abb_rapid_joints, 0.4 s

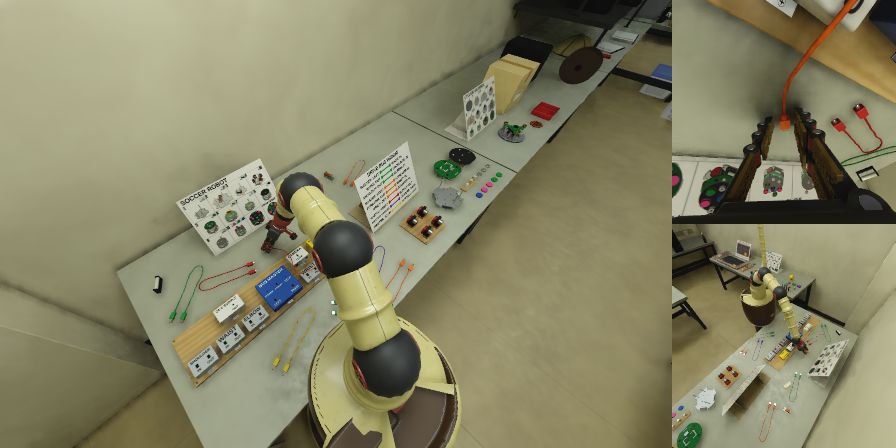R joints 17 55 37 56 53 30 -91, 744 -95 26, 29 33 -90, -49 86 16, 31. Torso joints 362. Base. Camera 36 137 1086, 44 -42 -80, -69 -72 0
MoveAbsJ [16.6,55.0,37.3,56.5,53.2,30.4,-90.8], vmax, fine, tool0;
g_MoveTo 30.9;
Set_torso [361.8];
Set_base [0.0,0.0,0.0];

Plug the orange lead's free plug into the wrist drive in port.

MoveAbsJ [16.6,55.1,37.2,56.4,53.0,30.4,-90.6], vmax, fine, tool0;
g_MoveTo 0.0;
